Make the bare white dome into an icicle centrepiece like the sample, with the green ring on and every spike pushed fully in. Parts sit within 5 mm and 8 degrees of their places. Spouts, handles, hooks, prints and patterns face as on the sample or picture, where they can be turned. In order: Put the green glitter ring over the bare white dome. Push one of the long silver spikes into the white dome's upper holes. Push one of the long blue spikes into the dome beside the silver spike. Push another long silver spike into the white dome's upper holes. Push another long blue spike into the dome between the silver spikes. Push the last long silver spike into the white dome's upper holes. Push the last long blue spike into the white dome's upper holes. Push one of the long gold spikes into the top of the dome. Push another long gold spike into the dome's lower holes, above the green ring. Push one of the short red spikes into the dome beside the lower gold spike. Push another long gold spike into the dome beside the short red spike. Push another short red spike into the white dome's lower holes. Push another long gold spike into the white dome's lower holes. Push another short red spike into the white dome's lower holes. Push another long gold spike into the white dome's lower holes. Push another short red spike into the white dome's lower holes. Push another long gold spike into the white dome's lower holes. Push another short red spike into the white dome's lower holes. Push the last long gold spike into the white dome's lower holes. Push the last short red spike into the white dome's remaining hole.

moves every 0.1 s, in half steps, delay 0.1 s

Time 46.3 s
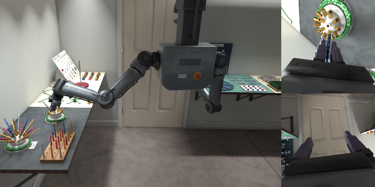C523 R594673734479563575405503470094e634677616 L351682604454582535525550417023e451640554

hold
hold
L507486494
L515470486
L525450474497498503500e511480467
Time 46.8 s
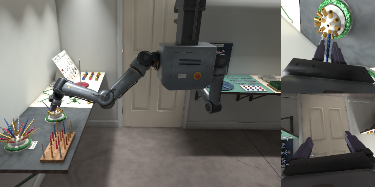C523 R594673734479563575405503470094e634677616 L352680603454582535525550417023e451640554

L533436462493498506500e520470451
L540432448492496510500e535468437
L545436437491496516500e554474431
L547446424488496519500
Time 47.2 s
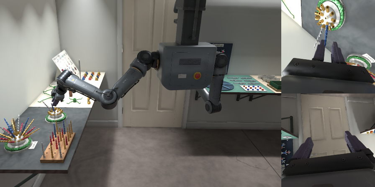C523 R594673734478563575405503470094e633677616 L361664592446579529523547415023e460633539

L544460412486494521500
L542476405488494519500
L541490401487494515500e585526475
L539502399488494511500e579524485
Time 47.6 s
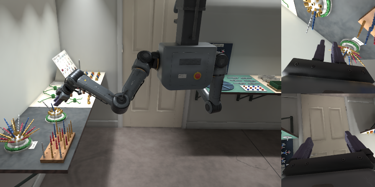C523 R594673734478563575405503470094e633677616 L371658571434573518521541411023e477637531

L539512401487492507500e575516485
L539516399488492501500
L541520399487492497500
L541524399488490492500
